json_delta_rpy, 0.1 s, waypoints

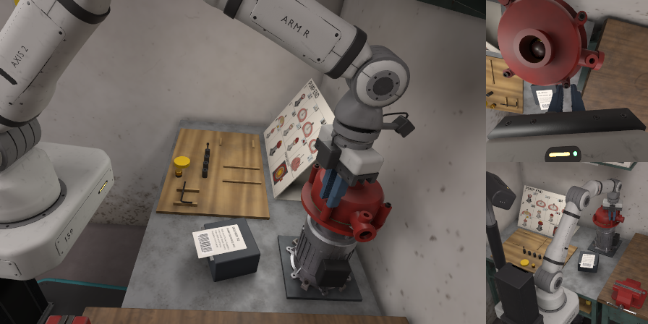R 675 -18 293, 0 0 -100, 37 -93 0, 14. Base. Camera 507 -429 637, 1 82 -58, 99 7 11

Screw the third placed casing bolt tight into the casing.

{"arm": {"position": {"x": 3.4, "y": -3.4, "z": -0.6}, "rotation": {"roll": 0.1, "pitch": 0.0, "yaw": 49.5}}, "base": {"forward": -0.8, "left": 0.0, "turn_left": 0.0}}
